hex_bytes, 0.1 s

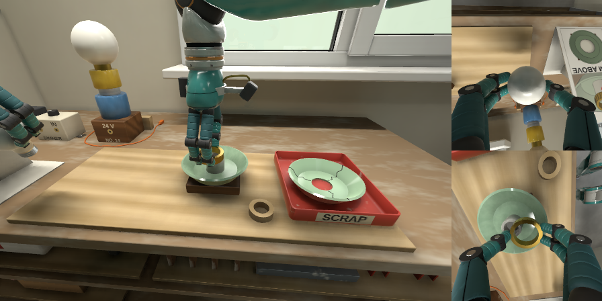R -31 177 317, 1 100 -1, -24 0 -97, 45, tips 0 -33 146, 12 29 146, -12 28 146. L -348 116 272, -11 91 39, -98 -16 10, 51, tips 0 35 145, 12 -33 146, -12 -33 146. Base. Head 9 29. Camera 278, 0 49 87, 100 0 0

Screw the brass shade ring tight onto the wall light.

8207A38028008025C8C35800800800800800800800800800800800800800800800B67800800800800800800800800800800800800800800
